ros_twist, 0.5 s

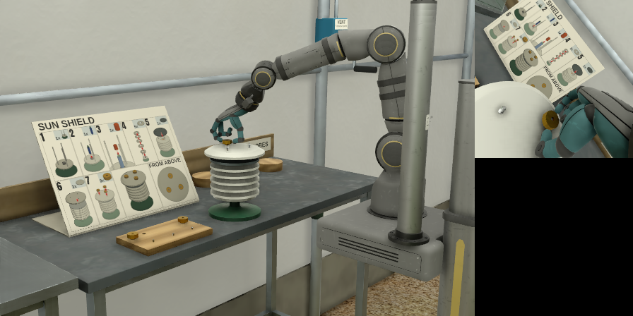R 466 200 1026, -1 0 -100, 97 26 -1, 20, tips 14 16 90, 14 61 91, 5 36 61. Base. Camera -687 1350 1355, 68 -70 -22, -72 -70 0

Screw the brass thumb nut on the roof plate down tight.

twist: {linear: {x: 0.003, y: 0.006, z: 0.001}, angular: {x: 0.00, y: -0.01, z: 1.76}}
gripper: {position: 0.016}
thumb: {thumb_x: 0.000, thumb_y: 0.007, thumb_z: 0.000}
index: {index_x: 0.000, index_y: -0.006, index_z: 0.000}
middle: {middle_x: 0.000, middle_y: 0.000, middle_z: 0.000}
cmd_vel: {linear: {x: 0.000, y: 0.000}, angular: {z: 0.000}}
